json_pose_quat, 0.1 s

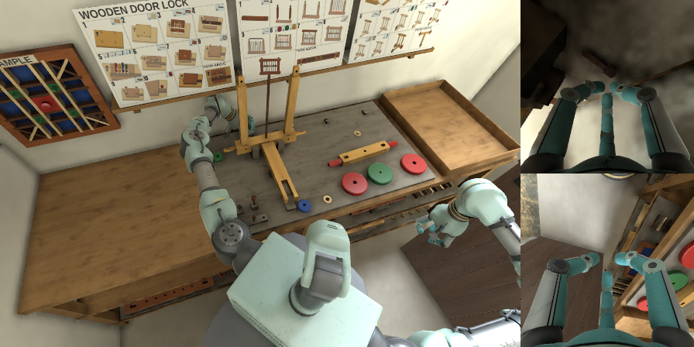R 475 -229 986, 1 0 -100, 72 70 0, 28, tips 0 -22 147, 19 11 146, -19 11 146. L 588 581 853, 50 -33 -80, -30 80 -52, 10, tips 0 13 147, 11 -6 147, -11 -7 147. Base. Camera -107 29 1780, 46 32 -83, 59 -80 2
{"right": {"position": [0.475, -0.229, 0.986], "rotation": [0.005, 0.388, 0.922, 0.000], "gripper": 0.028, "thumb": [0.000, -0.022, 0.147], "index": [0.019, 0.011, 0.146], "middle": [-0.019, 0.011, 0.146]}, "left": {"position": [0.588, 0.581, 0.853], "rotation": [0.217, -0.217, 0.924, -0.228], "gripper": 0.010, "thumb": [0.000, 0.013, 0.147], "index": [0.011, -0.006, 0.147], "middle": [-0.011, -0.007, 0.147]}, "base": [0.000, 0.000, 0.000]}

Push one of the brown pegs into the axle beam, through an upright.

{"right": {"thumb": [0.000, -0.022, 0.146]}, "left": {"position": [0.588, 0.582, 0.844], "index": [0.012, -0.006, 0.147]}}
